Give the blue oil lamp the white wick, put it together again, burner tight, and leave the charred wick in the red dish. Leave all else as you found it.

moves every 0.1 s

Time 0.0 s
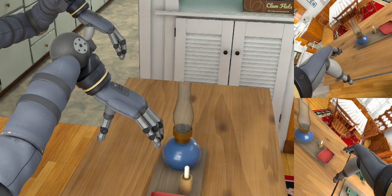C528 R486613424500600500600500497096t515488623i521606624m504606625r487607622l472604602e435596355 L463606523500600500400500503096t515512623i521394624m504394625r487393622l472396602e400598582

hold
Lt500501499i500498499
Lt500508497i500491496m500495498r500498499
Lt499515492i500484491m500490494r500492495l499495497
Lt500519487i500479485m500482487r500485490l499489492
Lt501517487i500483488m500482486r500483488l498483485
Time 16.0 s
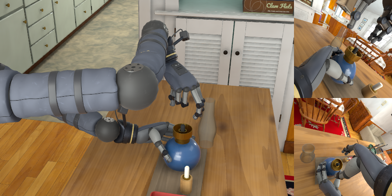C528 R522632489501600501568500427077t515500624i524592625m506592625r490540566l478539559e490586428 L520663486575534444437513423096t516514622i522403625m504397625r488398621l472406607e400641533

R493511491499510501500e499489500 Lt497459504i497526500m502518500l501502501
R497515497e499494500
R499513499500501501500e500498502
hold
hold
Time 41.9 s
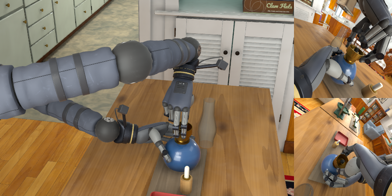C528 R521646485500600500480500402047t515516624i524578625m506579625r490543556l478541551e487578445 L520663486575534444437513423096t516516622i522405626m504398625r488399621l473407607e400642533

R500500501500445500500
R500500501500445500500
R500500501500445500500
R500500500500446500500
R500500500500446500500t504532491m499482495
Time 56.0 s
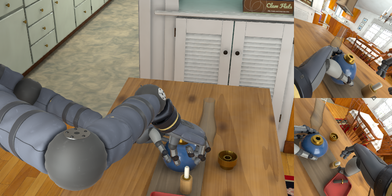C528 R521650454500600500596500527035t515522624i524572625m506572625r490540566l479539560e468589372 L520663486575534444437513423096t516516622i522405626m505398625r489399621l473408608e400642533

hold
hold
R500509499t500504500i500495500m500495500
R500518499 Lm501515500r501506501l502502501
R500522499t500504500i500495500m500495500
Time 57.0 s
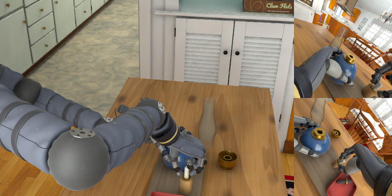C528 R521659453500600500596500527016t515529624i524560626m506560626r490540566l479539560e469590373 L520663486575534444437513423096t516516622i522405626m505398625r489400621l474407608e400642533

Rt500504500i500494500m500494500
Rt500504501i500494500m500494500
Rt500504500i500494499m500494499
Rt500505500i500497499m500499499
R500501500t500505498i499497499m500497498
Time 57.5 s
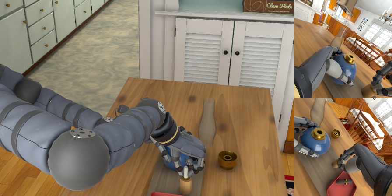C528 R521659453500600500596500527005t515533625i524554626m507554626r490540566l479539560e469590373 L520663486575534444437513423096t516516622i522405626m505398625r489400621l474407608e400642533

Rt501510496i498495498m499495497r500500498l500501498
Rt501515495i498492497m499492496r500500497l501500497
Rt501512496i498493497m499493497l501500497
R500493500t501509497i499494498m500494498r500500497l501500497
R500481500r500500497
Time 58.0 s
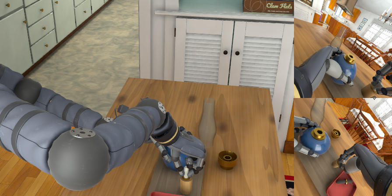C528 R521659453500600500596500527003t515535624i524553625m506554625r490540563l479539557e469590373 L520663486575534444437513423096t516516622i522405626m505398625r489400621l474407608e400642533

R500470502r500500497l500500498
R500463505i498495498r500500497l500500498
R500459511
R500458517t501510497r500501497l500501498
R500465527
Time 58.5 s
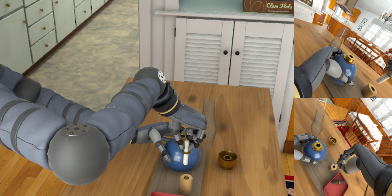C528 R521639458500600500596500527004t515535624i524553625m506553626r491540559l479540553e470587374 L520663486575534444437513423096t516516622i522405626m505398625r488400621l474407608e400642533

R500478538 Lm502515500l501502501
R501490546r499501499l500501499
R501498550
R500503544
R500507531r500501499l500501499
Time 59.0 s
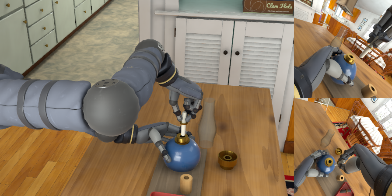C528 R521633481499600500596501527004t515535624i524553625m506553626r490541557l478541552e481577394 L520663486575534444437513423096t516516622i522405626m505398625r489400621l473408608e400642533

R500506516
R500503505
R501501500500500499500
hold
R500500500
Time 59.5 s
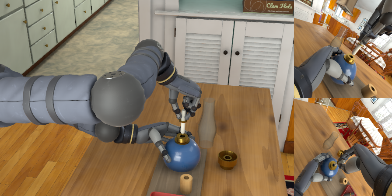C528 R521635485500600500596500527004t515535624i524553625m506553626r490542556l478542551e483577399 L520663486575534444437513423096t516516622i522405626m505398625r488400621l473407608e400642533

R500503500
R500508500
R500514499
R500517499
R499520499
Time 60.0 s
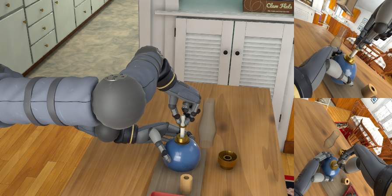C528 R521640485500600500596500527004t515535624i524553625m506553626r490542556l478542551e484579399 L520663486575534444437513423096t516516622i522405626m505398625r488400621l473407608e400642533

R499522499
R499519500
R500509500
R500502500
hold
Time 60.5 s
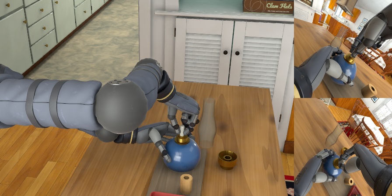C528 R521647485500600500596500527004t515535624i524553625m506553626r490542556l478542551e484581400 L520663486575534444437513423096t516516622i522405626m505398625r488400621l473408608e400642533

hold
Rt500505499i499498499m500497499r500501500
Rt500499500i500499500m500499500r500500499
R500499500t500498500i500501500m500502500r500499500
R500497500t500497500i500503500m500503500r500499500
R500488500t500497500i500504500m500504500e498492498
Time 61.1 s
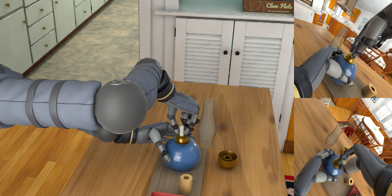C528 R521647485500600500596500527008t515532624i524555626m507555626r490541556l478542551e484581399 L520663486575534444437513423096t516516622i522405626m505398625r489400621l473408608e400642533

R502479500500499500500t500493500i500511500m500511500r500500502l500499501
R510478500500496500500t500486500i500518500m500518499r500499503l501497503
R520483499500493500500t500479500i500523500m500519500r500499507l500499504
R532494497500488501500t500476500i500524500m500522500l500499503
R540503497500485500500t500485500i500517500m500517500l500501504
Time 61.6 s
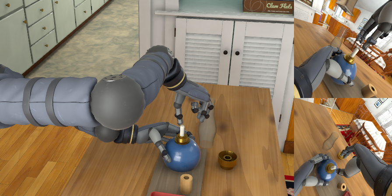C528 R529638484500600500593500537054t515510625i524581626m507579626r490540562l478540555e483579398 L520663486575534444437513423096t516516622i522405626m505398625r488400621l473408608e400642533

R542509497500484500500t500494500r500500502l501499504
R539513498500485500500r500500502l501499504
R534521499500489499500r500500502
R529530499500493499500
R523537499501496500500
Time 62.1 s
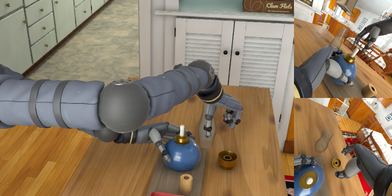C528 R547645484500600499582500557070t515504625i524590626m507589625r490540565l479539559e486583403 L520663486575534444437513423096t516516622i522405626m505398625r488400621l473408608e400642533

R517539499
R512534499e504510512
R508525499500500499500
R504513499
hold
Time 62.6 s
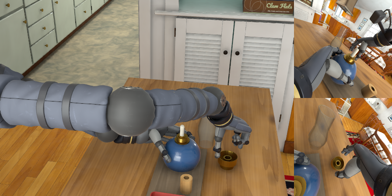C528 R554663483500600500581500559070t515504625i524590626m507589625r490540566l479539559e488589409 L520663486575534444437513423096t516516622i522405626m505398625r489400621l473408608e400642533

hold
hold
R500508500t500507500i500493500m500492500 Lt497464506m501515500r500507501l502502501
R500516500t500511500i500490500m500488500
R500520500t500510500i500490500m500488500
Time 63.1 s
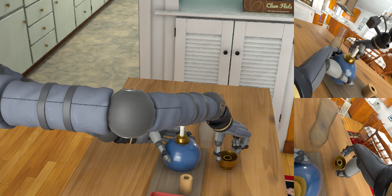C528 R554667483500600500581500559054t515512625i524582626m507580626r490540566l479539559e488590409 L520663486575534444437513423096t516516622i522405626m505398625r488400621l473408608e400642533

R501517500t500510500i500489500 Ll502501500
R500510500t500504499i499498499m500497499
R500504500t501518497i499493498m499491497r500500498l500501498
Rt503532492i498487497m499485495r500500497l500500497
Rt503535491i498484497m500483495
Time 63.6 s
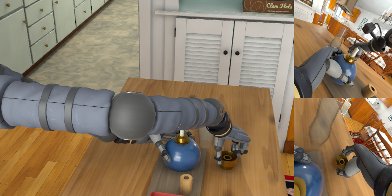C528 R554670483500600500581500559048t515515624i524578625m506578625r490540563l479539557e488592411 L520663486575534444437513423096t516516622i522405626m505398625r488400621l474407608e400642533

Rt503537490i498481497m500480495r500500497l501500498
Rr500500497l501501498
Rl501501498
Rt503537489m500480494r500500497l500500498
hold
Rt502535490i498483496m500482494r500501497l500500498
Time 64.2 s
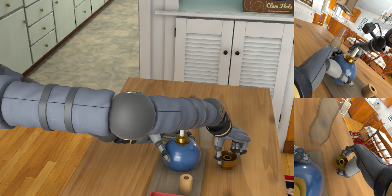C528 R554670483500600500581500559047t515515624i524577625m506577625r491540559l479540554e488592411 L520663486575534444437513423096t516516622i522405626m505398625r488400621l474407608e400642533

R500499500 Li498525500r501507501l500502501
R498490500500499500500t502533491i498484497m500483495l500501498
R496477500500498500500t502532492r499501499
R495463500500497500500l500501499
R493456501500497500500i499485497r499501499l500501499
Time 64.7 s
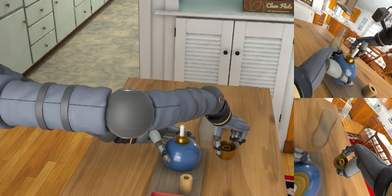C528 R553659483501600500579500561047t515515624i524577625m506577625r490541557l478541551e487589407 L520663486575534444437513423096t516516622i522405626m505398625r489400621l473407608e400642533

R493452501500497500500
R492452501500496501500t501531492m500484495r500502499
R488456500500496501500e495483490
R483463501500495500500t502530493m500484496
R475472502499495500500i498486498
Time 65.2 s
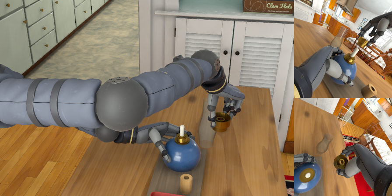C528 R546636484501600500574499567047t514515624i525577625m506577625r490543556l478542551e484581401 L520663486575534444437513423096t516516622i522405626m505398625r489400621l473407608e400642533

R468481502500494500500
R461491502500493500500 Lt496464506l502502501
R457498502500493501500
R459503503500494501500
R465508503500495501500t503529493 Ll501501500
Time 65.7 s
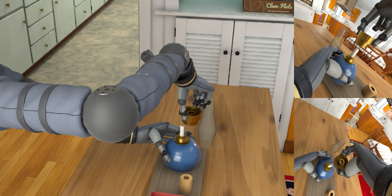C528 R524633485501600500566500575047t514515624i525577626m506578626r490543556l478542551e481580392 L520663486575534444437513423096t516516622i522405626m505398625r489400621l474407608e400642533

R479514502
R493518500500498500500
R499513500
hold
hold
hold
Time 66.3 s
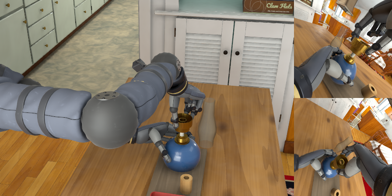C528 R521639485501600500564500577047t515515624i525577626m506577626r490543556l478542551e480582390 L520663486575534444437513423096t516516622i522405626m505398625r489400621l473407608e400642533

R502505500
R503510501
R502514501
R500513500
R500512500
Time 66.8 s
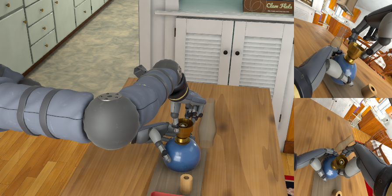C528 R521644485500600500564500577047t515515624i525577626m506577626r490543556l478542551e481584391 L520663486575534444437513423096t516516622i522405626m505398625r489400621l473407608e400642533

R500510500e501500502
Re501497503
hold
hold
R500503499499507501500
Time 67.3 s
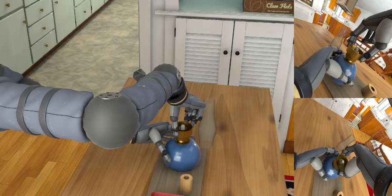C528 R521646485501600501564499577047t515513624i525575625m506576625r490543556l478542551e481583391 L520663486575534444437513423096t516516622i522405626m505398625r489400621l473407608e400642533

R499504499499516501500
R498504499499529501500
R499504499499541501500
R499504499499549501500
R499504500499553501500t504531493i497487497m501486496
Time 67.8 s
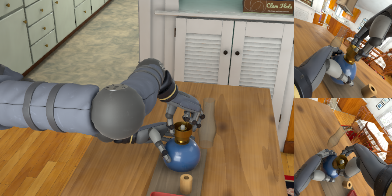C528 R521646485501600501593499538047t514514624i525576625m506576625r490543556l478542551e484582399 L520663486575534444437513423096t516516622i522405626m505398625r489400621l473407608e400642533

R499504500499555501500
R499503500499555501500
R499503500499555501500t505533492m500485496
R499503501500555501500t505534492i498486498m500484496
R499503501500555501500e501494547
